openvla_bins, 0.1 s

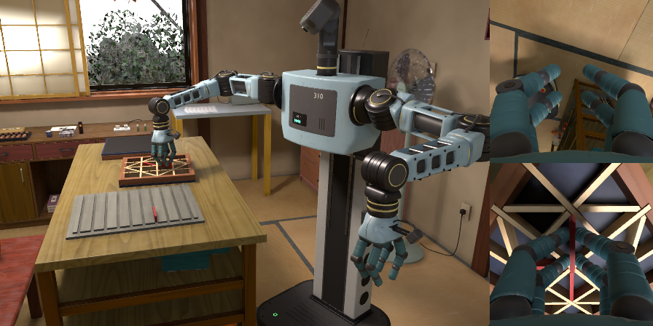R -315 -4 1718, 6 96 27, -55 26 -80, 0, tips 19 -6 130, 19 9 131, -19 9 131, -19 -7 131. L 277 227 900, 3 96 27, -86 17 -49, 24, tips 19 20 131, 19 -20 131, -19 -20 130, -19 21 131. Base. Camera 587, 0 -95 -31

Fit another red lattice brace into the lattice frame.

128 129 128 131 127 132 0 128 128 128 128 128 128 128 128 128 128 128 128 128 128 128 128 128 128 56 128 128 128 128 128 128 128 128 128 128 128 128 128 128 128
